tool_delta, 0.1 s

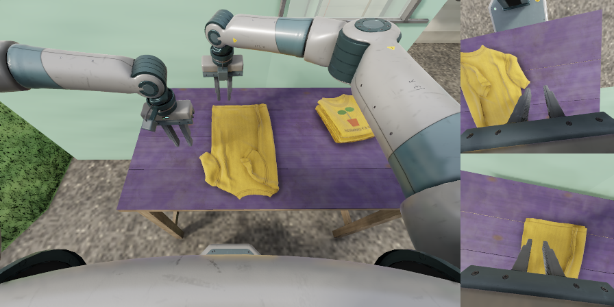R -24 526 585, 0 99 12, 100 0 4, 28. L -155 535 378, 8 100 3, -100 8 1, 33. Base. Head 0 58. Camera 650, 0 85 53, 100 0 0

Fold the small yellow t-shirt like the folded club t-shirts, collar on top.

R523478529500503502500 L512470525496502499500 B500500500
